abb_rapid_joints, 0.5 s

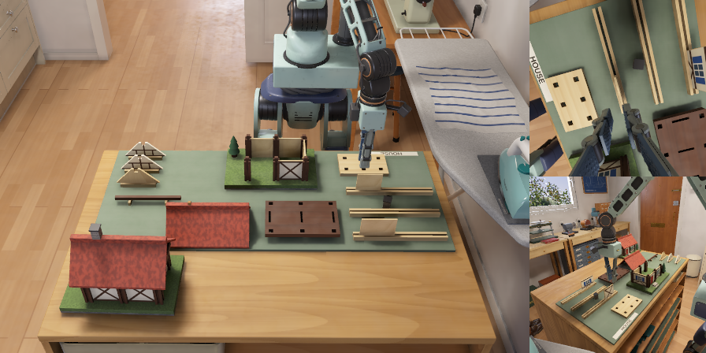R joints -3 28 18 108 -12 45 -63, 476 143 129, 1 1 -100, 100 1 1, 20. Torso joints 436. Base. Camera 1638 -92 1069, -75 -2 -66, -2 100 0
MoveAbsJ [-3.3,28.5,17.9,107.9,-11.7,44.9,-63.3], vmax, fine, tool0;
g_MoveTo 20.0;
Set_torso [435.6];
Set_base [0.0,0.0,0.0];

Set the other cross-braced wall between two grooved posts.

MoveAbsJ [-6.0,32.2,17.3,105.8,-12.9,43.0,-60.5], vmax, fine, tool0;
Set_base [0.0,-0.2,0.0];
